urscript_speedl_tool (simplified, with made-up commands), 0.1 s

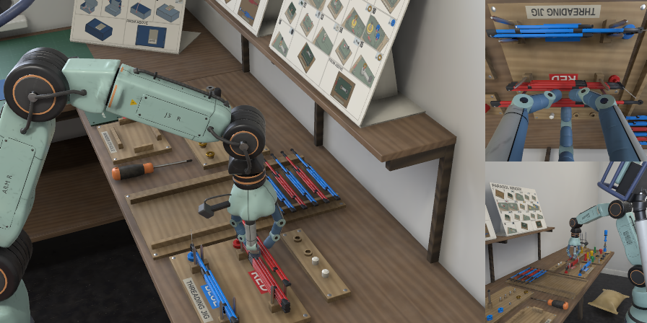R -3 862 1074, 6 100 2, 15 -2 99, 18, tips 0 -16 146, 13 6 146, -18 10 147. Base. Camera 952, -2 53 85, 100 4 0

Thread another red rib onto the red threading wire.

speedl(in_tool([0.007, -0.005, 0.005, 0.00, 0.00, 0.00]), a=5)
rq_move(248)
set_thumb([0.000, 0.000, 0.000])
set_index([0.000, 0.000, 0.000])
set_middle([0.000, 0.000, 0.000])
set_base([0.000, 0.000, 0.00])
